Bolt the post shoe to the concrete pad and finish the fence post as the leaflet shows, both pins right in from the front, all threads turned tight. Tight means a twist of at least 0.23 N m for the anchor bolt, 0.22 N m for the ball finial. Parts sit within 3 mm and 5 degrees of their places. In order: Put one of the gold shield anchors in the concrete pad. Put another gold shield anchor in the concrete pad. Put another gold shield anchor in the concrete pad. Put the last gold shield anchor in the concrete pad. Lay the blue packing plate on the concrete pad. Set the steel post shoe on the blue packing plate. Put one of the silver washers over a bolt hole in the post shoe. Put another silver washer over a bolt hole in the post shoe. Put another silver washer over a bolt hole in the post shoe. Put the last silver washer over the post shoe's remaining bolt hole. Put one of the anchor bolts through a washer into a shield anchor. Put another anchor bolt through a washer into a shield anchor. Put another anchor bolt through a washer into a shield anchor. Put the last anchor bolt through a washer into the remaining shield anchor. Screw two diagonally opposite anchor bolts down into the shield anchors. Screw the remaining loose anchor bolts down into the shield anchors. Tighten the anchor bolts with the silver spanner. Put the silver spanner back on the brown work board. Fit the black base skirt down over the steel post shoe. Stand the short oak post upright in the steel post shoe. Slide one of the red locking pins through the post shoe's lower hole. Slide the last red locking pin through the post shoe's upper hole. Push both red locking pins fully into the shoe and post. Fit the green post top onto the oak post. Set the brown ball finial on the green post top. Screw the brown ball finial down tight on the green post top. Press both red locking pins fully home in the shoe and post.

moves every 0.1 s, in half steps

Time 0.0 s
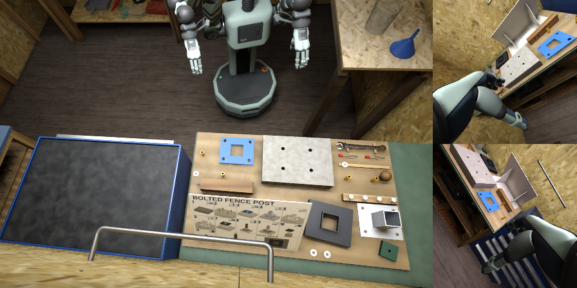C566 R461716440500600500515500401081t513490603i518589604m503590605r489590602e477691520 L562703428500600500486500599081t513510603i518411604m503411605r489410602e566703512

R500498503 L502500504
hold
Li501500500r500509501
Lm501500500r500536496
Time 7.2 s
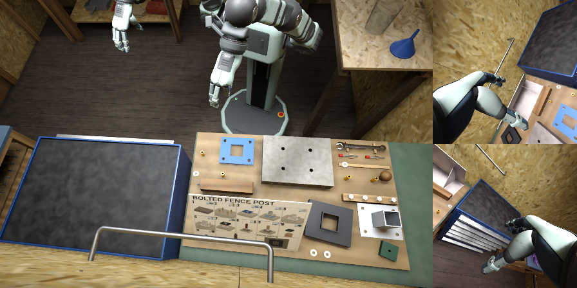C566 R414654417500600500456500410081t513490603i518589604m503590605r489590602e473628474 L491639350500600500544500590081t513511603i520411604m505411605r491466556e542641416

hold
hold
hold
hold
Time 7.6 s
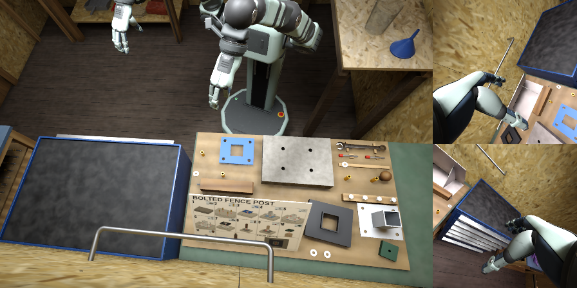C566 R414654416500600500456500410081t513490603i518589604m503590605r489590602e472628473 L491640349500600500544500590081t513511603i520411604m505411605r491466556e541641416

hold
hold
R506500502500498500500 L503504503i500501501
R515508495498492499500 L502526494500506500500t500497501i500506501m500504500
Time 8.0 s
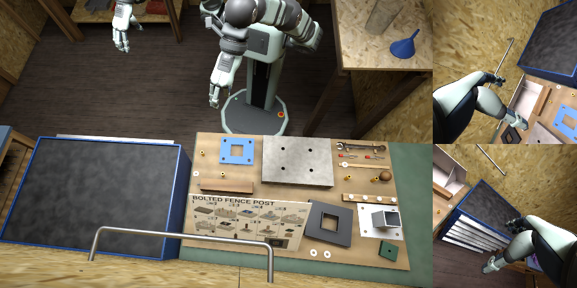C566 R414654417500600500457500410081t513490603i518589604m503590605r489590602e472628473 L491640350500600500544500590081t513511603i520411604m505411605r491466556e542641416

R529518491495482496500e509496508 L501552490500514500500t500493501i500510501m500507500
R543526490492474493500e513494519 L501568490500520500500t500490501i500510500m500510500
R552532489492470493500e510494516 L501578490500522500500t500489500i500507499m500510500
R554536486492466493500e504496514 L499590486499524502500t500490500i500506499m500511500
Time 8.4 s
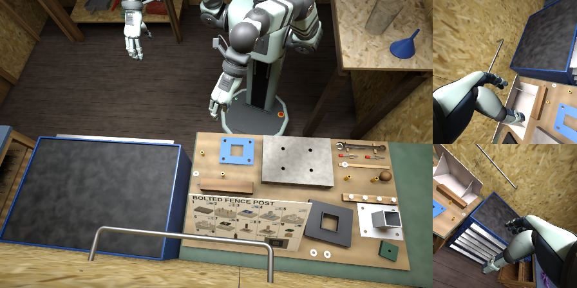C566 R424661413505600495477497403081t513490603i518589604m503590605r489590602e475627476 L490657346500600500558500582062t513498605i520425606m505423605r491466556e550635420

R553536482492466491500e498498509 L497596485499526502500t500490500i500508500m500511500
R553536482492466491500 L496602483500528500500t500489500i500510500m500511500
R553536482492466491500 L494602482500528500500t500488500i500511500m500511500
R554536483491466492500e489500501 L496600483502528501500t500495500i500502500m500502500
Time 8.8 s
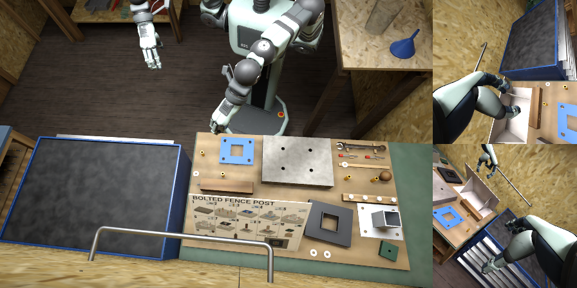C566 R435669408514599492503491400081t513490603i518589604m503590605r489590602e475627477 L488680342500600500574500567036t513486605i520437606m505436605r491466556e556636414

R558538484489466491500e486500504 L499600483502528501500t501482497i499508499m500508498r500500498
R561540484488468490500e487502502 L497598485499528502500t500501500i500503500m500503500r501500500
R565544482487470491500e490502496 L496598483499528502500t499500500
R571550479484474488500e495504490 L496602483500528500500t499504501r500500501
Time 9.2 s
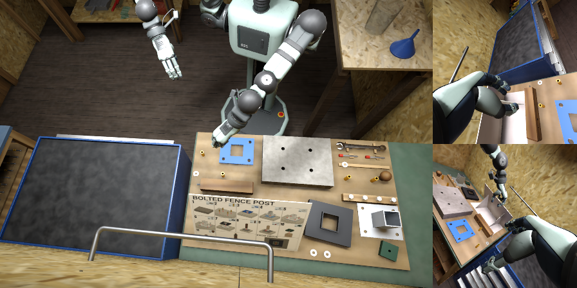C566 R449678404523596486525480405081t513490603i518589604m503590605r489590602e473627478 L487702338500600500587500550029t513482604i520440605m505439605r492466556e558642404

R576554476481476486500e489504491 L496602483500526500500
R579556476478478486500e487506484 L497600482500526500500
R581556477478482486500 L496600483499528502500
R581556477479486487500 L496600483500528503500
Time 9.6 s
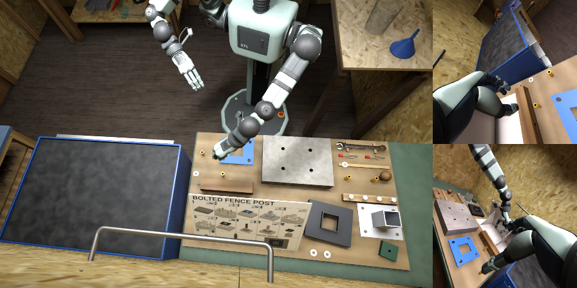C566 R467691397536590475536462415081t513490603i518589604m503590605r489590602e472628474 L486725334500600500595500531030t512482605i520440605m505439605r492466556e555653393

R581558477479486487500e478514468 L496600483502528501500
R581558477479490490500e476516466 L496600483500526500500
R579556479481498491500e495518454 L495596485499526502500
R582556478483502496500 L495586488499524502500
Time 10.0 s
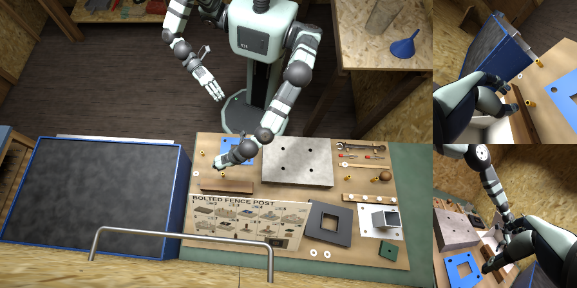C566 R485704391543583464537447423081t513490603i518589604m503590605r489590602e470631466 L484747330499600500599501511030t512482605i520440605m505439605r492466556e552672383

R583556477484506497500 L498574490500520500500
R582556478484508497500e499530446 L500556494500512500500
R582556478484508497500e496536444 L500540500
R579556479487510500500e499540443 L497518503499502502500
